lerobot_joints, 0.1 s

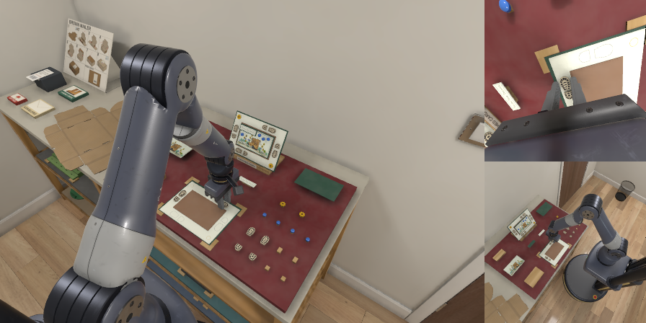R joints -14 51 94 0 35 104, 484 105 37, 1 0 -100, -100 0 -1, 23. Torso joints 545. Base. Camera 61 -285 764, 58 43 -69, 59 -81 -1
{"j1.pos": -13.8, "j2.pos": 51.2, "j3.pos": 93.5, "j4.pos": -0.2, "j5.pos": 34.8, "j6.pos": 104.3, "grip.pos": 21, "t1.pos": 545.4, "forward.pos": 0.0, "left.pos": 0.0, "turn_left.pos": 0.0}

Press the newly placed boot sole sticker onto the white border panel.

{"j1.pos": -13.8, "j2.pos": 50.5, "j3.pos": 93.7, "j4.pos": -0.1, "j5.pos": 35.3, "j6.pos": 104.2, "grip.pos": 30, "t1.pos": 545.4, "forward.pos": 0.0, "left.pos": 0.2, "turn_left.pos": 0.0}
